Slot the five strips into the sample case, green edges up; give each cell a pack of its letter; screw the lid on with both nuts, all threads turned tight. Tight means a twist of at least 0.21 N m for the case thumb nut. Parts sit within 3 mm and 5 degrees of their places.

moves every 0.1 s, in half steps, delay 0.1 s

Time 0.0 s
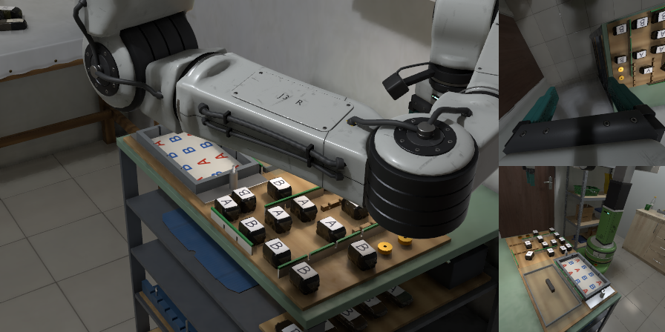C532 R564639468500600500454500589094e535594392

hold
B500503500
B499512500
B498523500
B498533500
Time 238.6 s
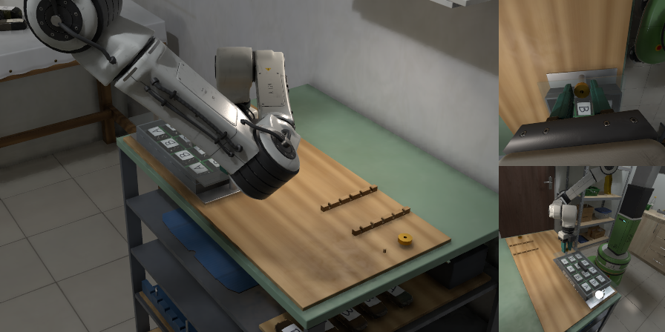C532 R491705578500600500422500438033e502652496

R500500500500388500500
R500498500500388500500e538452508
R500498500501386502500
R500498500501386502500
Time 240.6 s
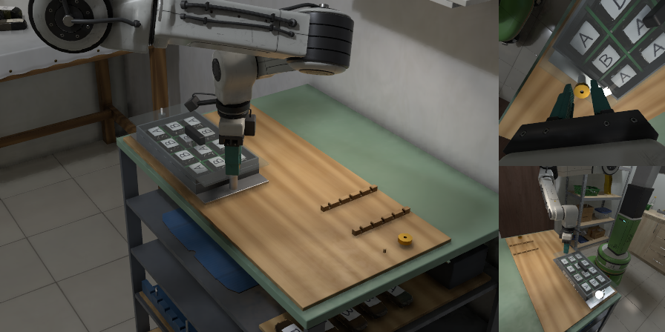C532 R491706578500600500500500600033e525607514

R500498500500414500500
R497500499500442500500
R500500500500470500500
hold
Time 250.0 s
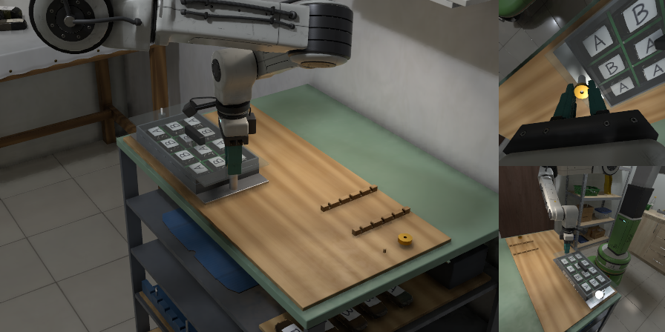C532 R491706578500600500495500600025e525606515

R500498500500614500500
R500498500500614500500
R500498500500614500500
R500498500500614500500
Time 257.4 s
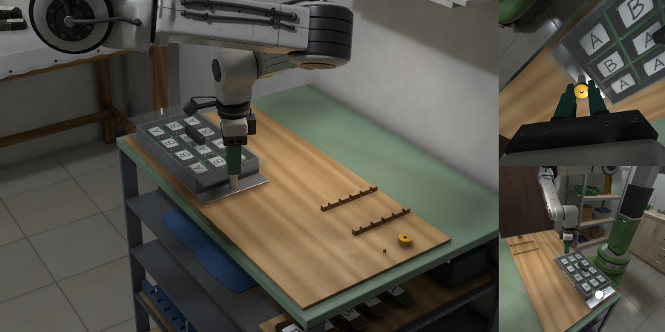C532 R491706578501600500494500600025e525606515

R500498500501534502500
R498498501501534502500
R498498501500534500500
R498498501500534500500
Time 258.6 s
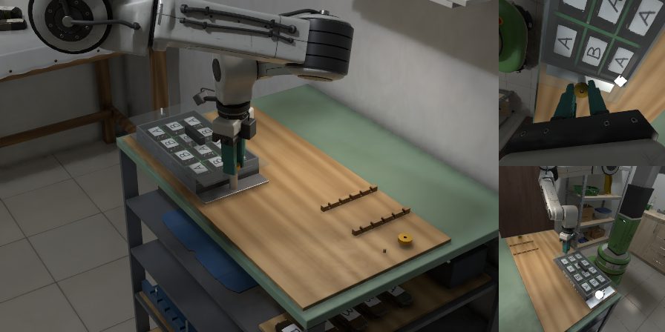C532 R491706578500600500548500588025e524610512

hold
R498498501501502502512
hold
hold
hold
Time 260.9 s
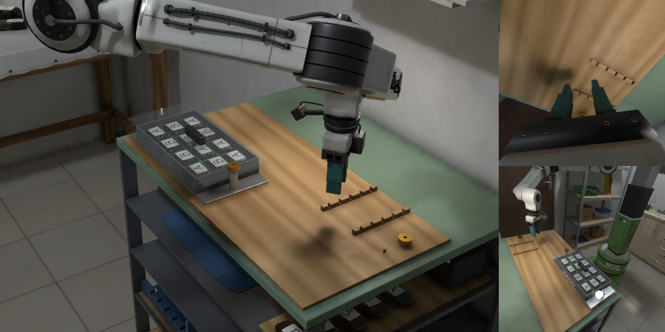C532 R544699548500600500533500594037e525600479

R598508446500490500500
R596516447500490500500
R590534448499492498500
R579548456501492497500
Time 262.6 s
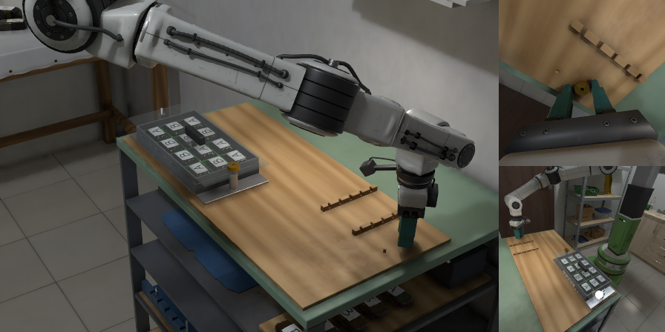C532 R575718531500600500521500598037e522618483

hold
R500500500500500500485
hold
hold
hold
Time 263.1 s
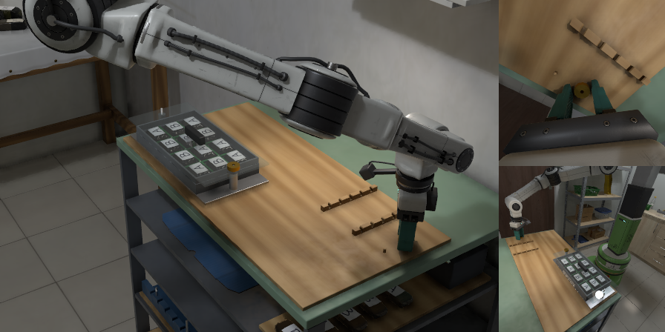C532 R575719531500600500521500598037e521619483

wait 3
R500498500500500500492
hold
hold
R500480500
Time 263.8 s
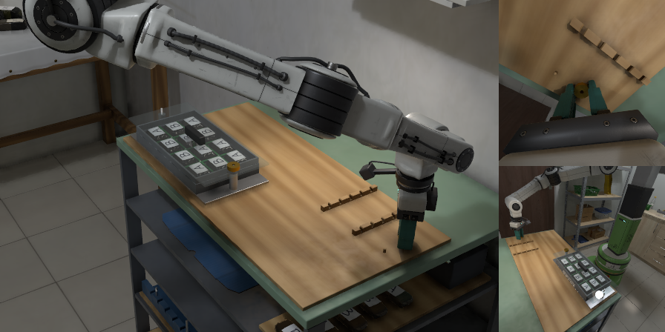C532 R575719531500600500521500598027e521619483

R496458502500498500500
R489432510500492500500
R476416523500486500500
R454416539500476500500
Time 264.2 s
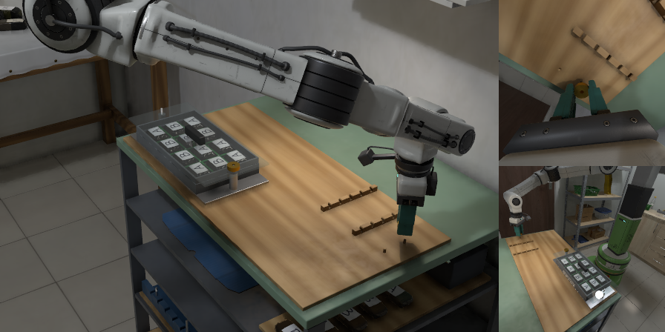C532 R573709532501600500517500598027e523613480

R438430554501468502500
R426448566499466503500
R421462571499466503500
R418474573500466500500
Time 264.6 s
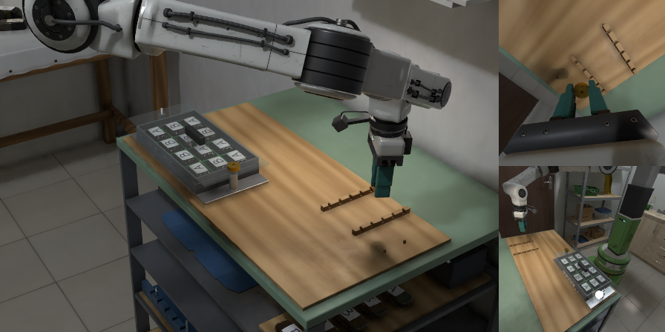C532 R560696544500600500495500600027e525602478

R416480574500466500500
R414486574500466500500
R415492576501466502500
R414496574501466502500e505506558
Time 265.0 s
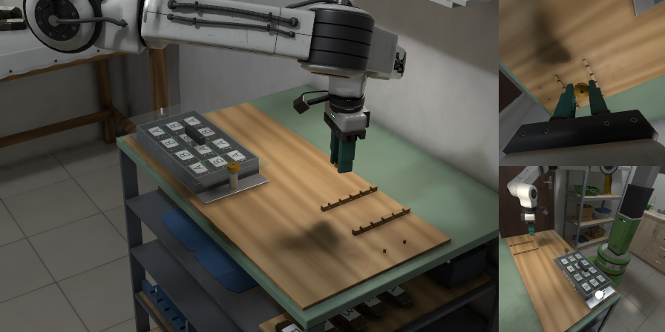C532 R543692560501600500471500596027e527597486

R414498574500464500500e503506563
R416500574500466500500e500508567
R417500575500466500500
R415500576501466502500
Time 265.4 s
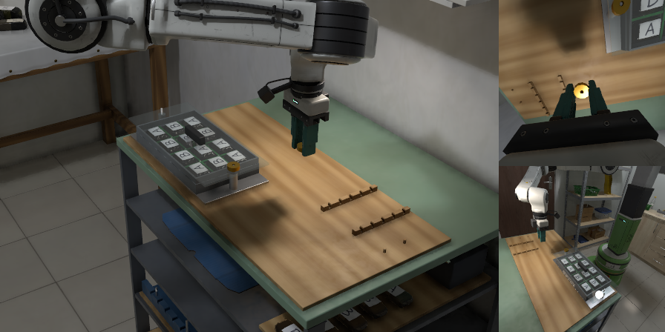C532 R525692576500600500448500585027e527598499

R414498574500466500500
R416498574500466500500
R414498574500466500500
R416500574500466500500
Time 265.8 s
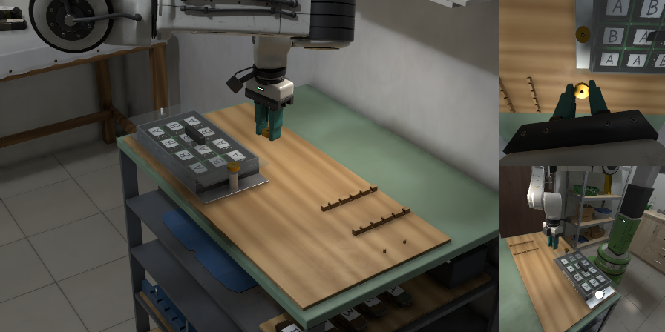C532 R507692592500600500428500569027e526599516

R417498575500466500500
R415498576502466499500
R415498576502466499500
R414500574501466502500
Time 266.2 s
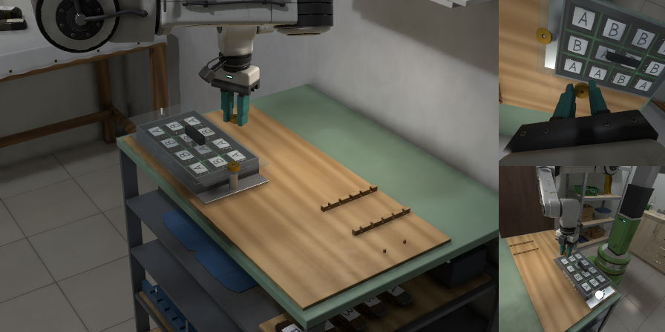C532 R490692608500600500413500549027e519601535

R416500574501466502500
R416498574500464500500
R414498574502464499500
R414500574502466499500
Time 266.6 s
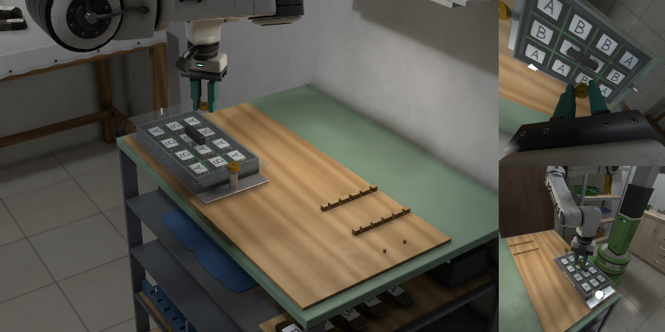C532 R472692624500600500403500525027e509603553

R416500574500468500500
R416498574500468500500
R420500572502470499500
R437510557502478499500
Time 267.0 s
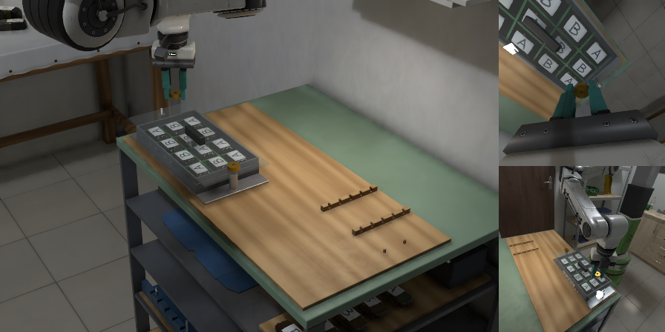C532 R455692640500600499400500502027e493605569

R456518538
R479514517
R494506505
hold
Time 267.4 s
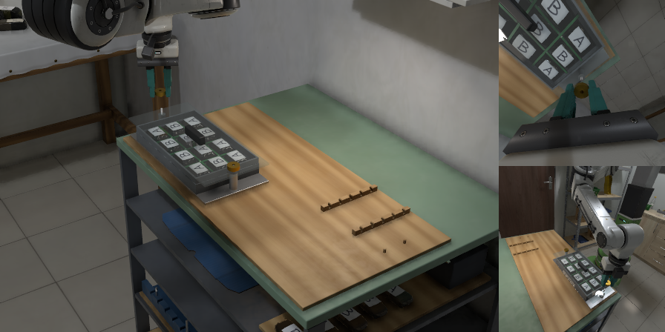C532 R447695647500600500400500495027e481608577

R502500499500498500500
hold
hold
R500510500
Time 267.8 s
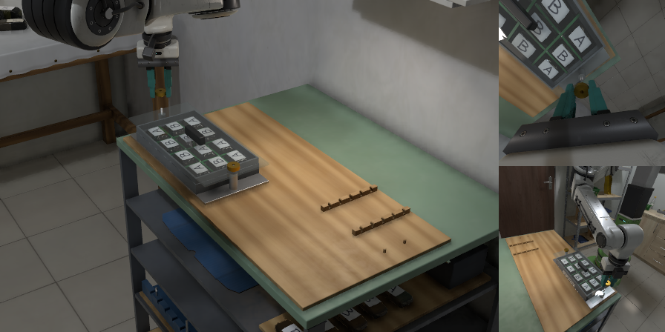C532 R447695647500600500400500494027e481608577

R500522500
R499530498
R500530500
R500526500
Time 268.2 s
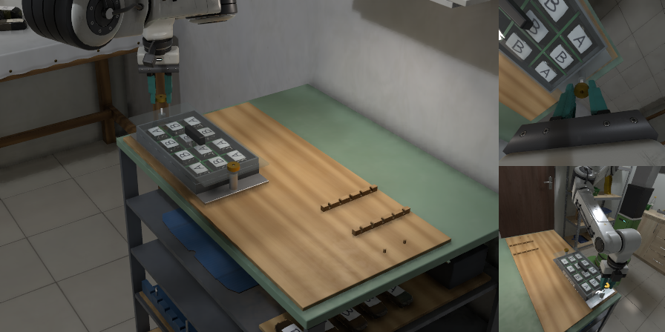C532 R447700647500600500400500494027e480611577

R500520500
R500514500
R500512500
R500508500
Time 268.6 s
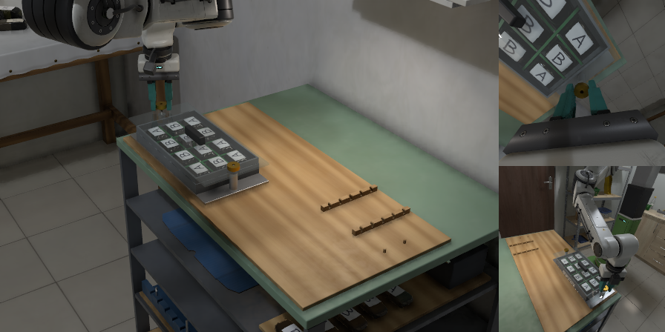C532 R447704647500600500400500494027e478614577

R500506500
hold
hold
R500500500500544500500
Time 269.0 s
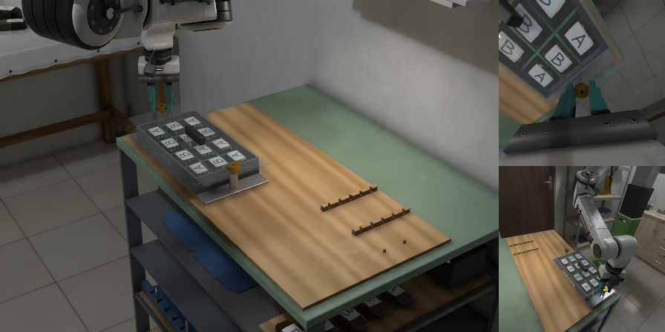C532 R447705647500600500400500494027e478615577

R500500500500590500500
R500500500500608500500
R500500500500608500500
R500500500500610500500
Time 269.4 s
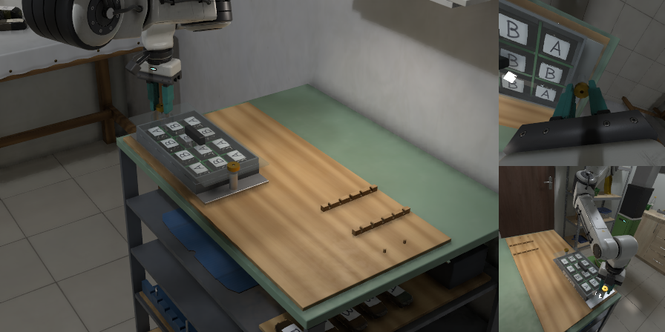C532 R447705647500600500414500552027e478615577

R500500500500610500500
R500500500500610500500
R500500500500610500500
R500500500500610500500
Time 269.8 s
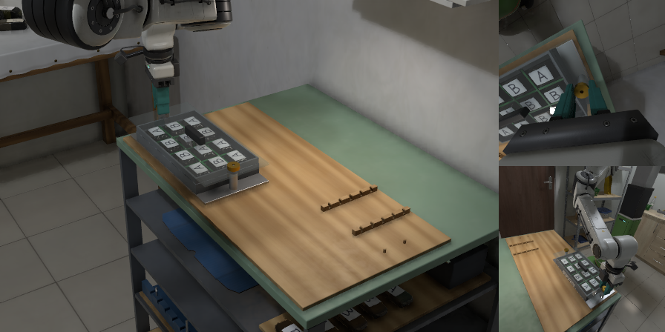C532 R447705647500600500478500597027e478615577

R500502500500610500500
R500502500500610500500
R500502500500610500500
R500502500500610500500
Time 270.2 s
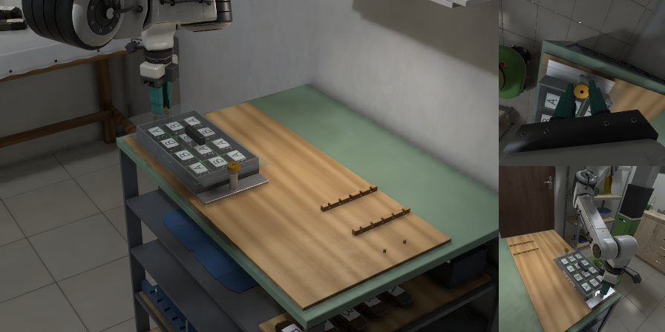C532 R447705647500600500554500584027e478615577

R500502500500610500500
R500502500500610500500
R500502500500610500500
R500502500500610500500
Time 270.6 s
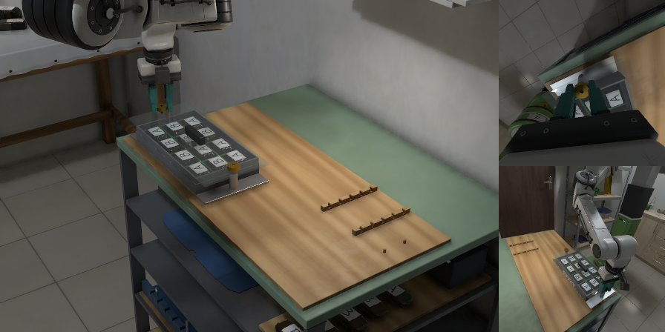C532 R447705647500600500598500520027e478615577

R500502500500610500500
R500502500500608500500
R500502500500608500500
R500502500500610500500
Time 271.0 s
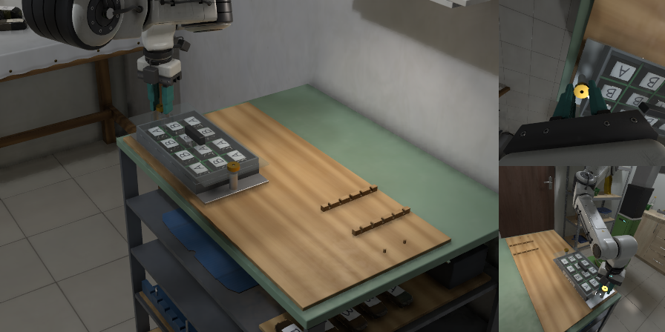C532 R447705647500600500583500444027e478615577

R500502500500610500500
R500502500500610500500
R500502500500610500500
R500502500500610500500e499510498
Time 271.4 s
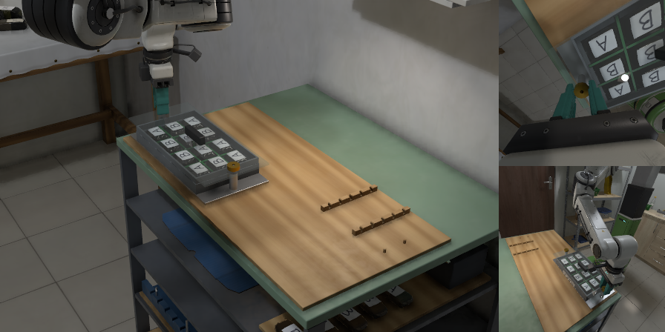C532 R447705647500600500518500402027e478615577

R500502500500610500500
R500502500500610500500
R500502500500606500500
R500502500500584500500
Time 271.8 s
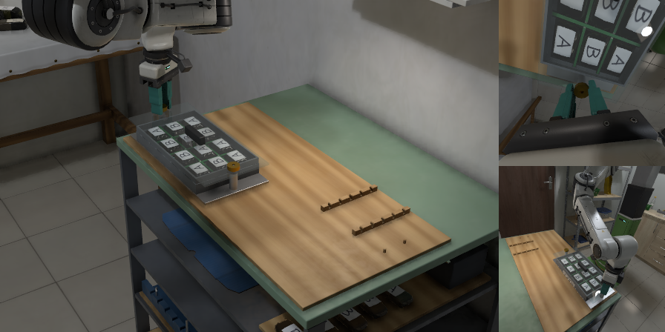C532 R447705647500600500442500418027e478616576

R500502500500556500500
R500502500500528500500
R500502500500510500510
R500502500500502500506
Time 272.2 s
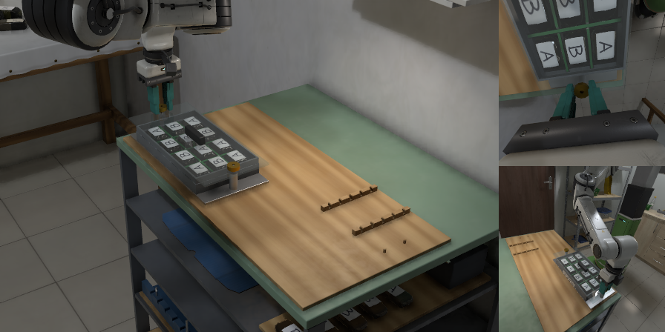C532 R447705647500600500417500444027e478616576

hold
hold
hold
hold
hold
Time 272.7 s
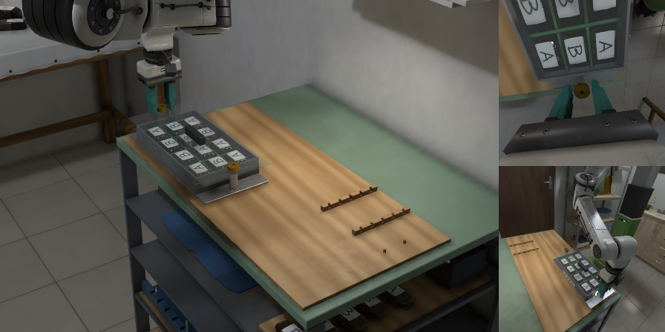C532 R447706647500600500417500444037e478616576

hold
hold
hold
R500498500500454500500
R500498500500408500500
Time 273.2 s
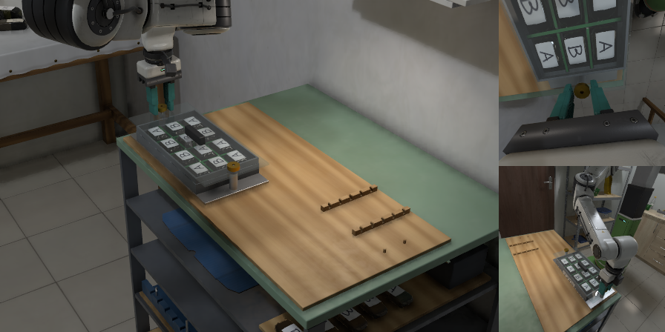C532 R447706647500600500417500444033e478616576

R499498498500388500500
R499500498500388500500
R500500500500386500500
R500498500500386500500
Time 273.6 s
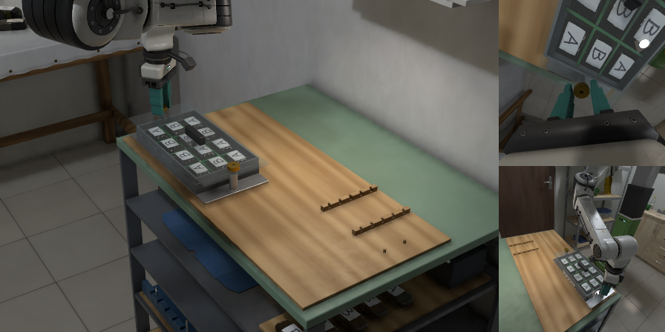C532 R447706647500600500476500403033e478616576

R500498500500386500500
R500498500500388500500
R500498500500388500500
R500498500500386500500
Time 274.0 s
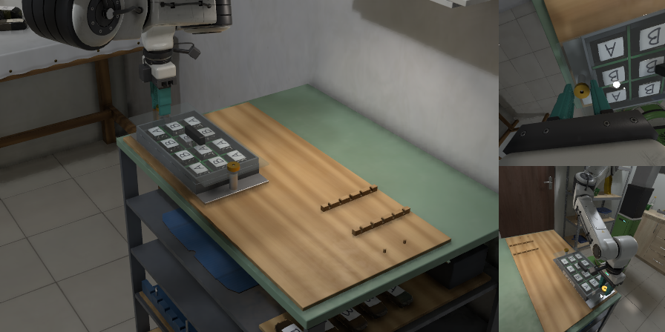C532 R447705647500600500555500416033e478616577

R500500500500386500500
R500500500500386500500
R500498500500388500500
R500498500500388500500
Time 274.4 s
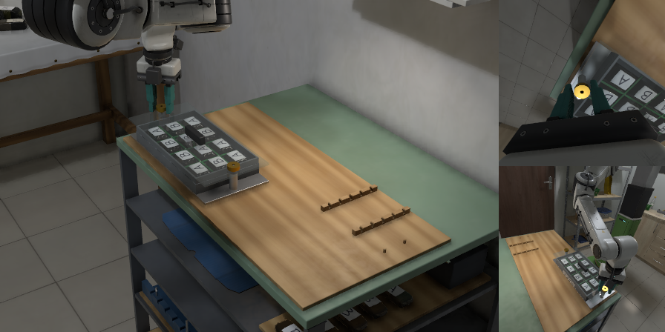C532 R447705647500600500599500483033e478616577

R500498500500386500500
R500500500500386500500
R500498500500386500500
R499498498500388500500
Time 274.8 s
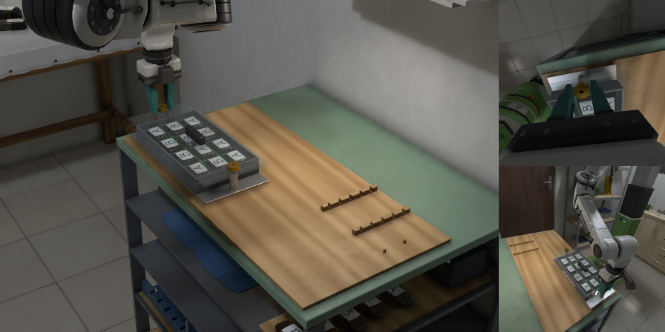C532 R447705647500600500579500561033e478615577

R499498498500388500500
R500500500500386500500
R500500500500386500500
R500500500498388501500
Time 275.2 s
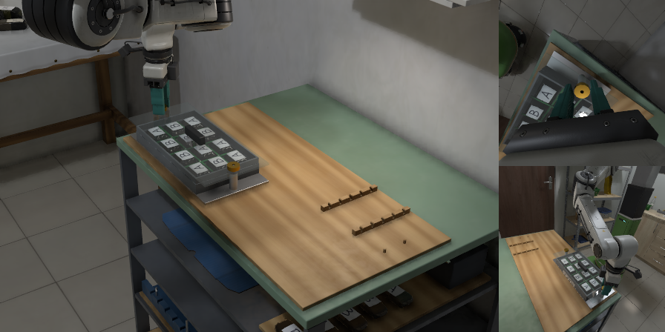C532 R447705647500600500509500600033e478615577

R500498500498388501500
R500498500500392500500
R500498500500414500500
R500500500500442500500
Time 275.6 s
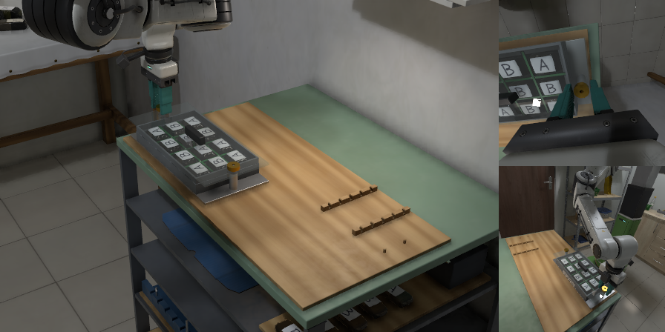C532 R447705647500600500435500576033e478615577

R499500498500470500500
R499500498
R500498500500498500500
R500498500500500500489
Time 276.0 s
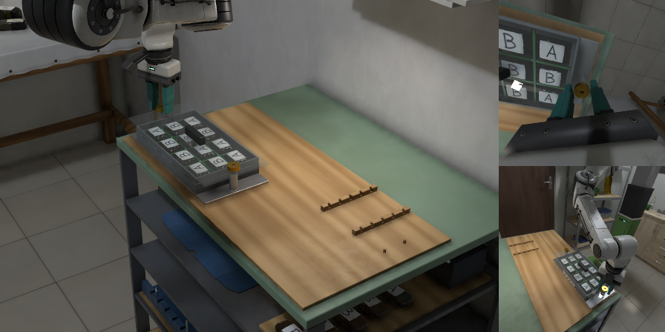C532 R447705647500600500416500555033e478615577

hold
R500500500
hold
hold
